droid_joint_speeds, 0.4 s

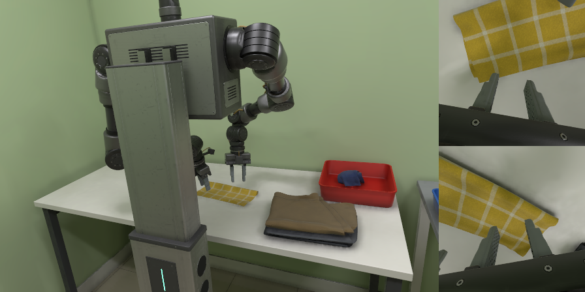R joints 61 2 -104 71 -71 -15 -51, 406 -41 71, -16 -2 -99, 51 -86 -6, 40. L joints 3 18 -50 109 -34 -84 50, 318 85 67, 27 -5 -96, -59 -80 -12, 40. Torso joints 932. Base. Camera -789 -499 636, 87 39 -30, 39 -92 -8

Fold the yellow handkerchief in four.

[-0.04, -0.07, 0.15, -0.24, -0.05, 0.02, 0.47, 0.64, -0.05, -0.17, 0.08, -0.09, 0.16, -0.09, 0.14, 0.64, 0.000, 0.000, 0.000, 0.000]
